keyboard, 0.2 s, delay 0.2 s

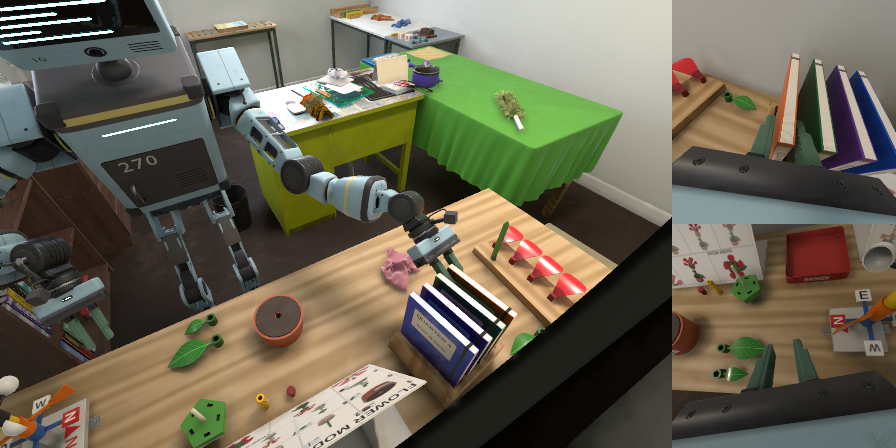R -537 626 314, 41 77 -50, -77 0 -64, 26. L 254 595 418, 51 52 -69, -81 0 -59, 26. Base. Camera 796, -3 69 72, 100 4 0

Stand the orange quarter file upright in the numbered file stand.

L> a20 r16 w24 e1
